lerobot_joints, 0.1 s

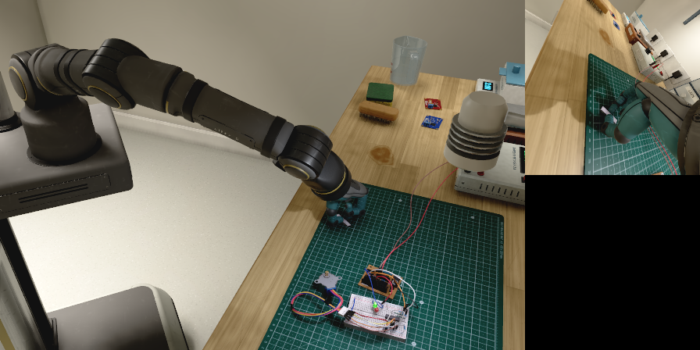R joints 67 68 34 48 2 52 -67, 497 -409 1, 0 0 -100, 99 15 0, 0, tips 15 29 90, 16 45 92, 5 37 56. Torso joints 515. Camera 117 -951 559, 31 76 -58, 93 -38 0
{"j1.pos": 66.8, "j2.pos": 67.8, "j3.pos": 34.4, "j4.pos": 47.7, "j5.pos": 2.0, "j6.pos": 51.5, "j7.pos": -67.1, "grip.pos": 0, "thumb_x.pos": 14.8, "thumb_y.pos": 28.6, "thumb_z.pos": 90.3, "index_x.pos": 16.0, "index_y.pos": 45.1, "index_z.pos": 91.8, "middle_x.pos": 5.4, "middle_y.pos": 36.7, "middle_z.pos": 56.3, "t1.pos": 515.2}

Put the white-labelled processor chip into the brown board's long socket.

{"j1.pos": 66.7, "j2.pos": 67.8, "j3.pos": 34.3, "j4.pos": 47.9, "j5.pos": 2.0, "j6.pos": 51.3, "j7.pos": -66.9, "grip.pos": 4, "thumb_x.pos": 14.8, "thumb_y.pos": 25.6, "thumb_z.pos": 90.3, "index_x.pos": 16.0, "index_y.pos": 48.1, "index_z.pos": 91.8, "middle_x.pos": 5.4, "middle_y.pos": 36.7, "middle_z.pos": 56.2, "t1.pos": 515.1}
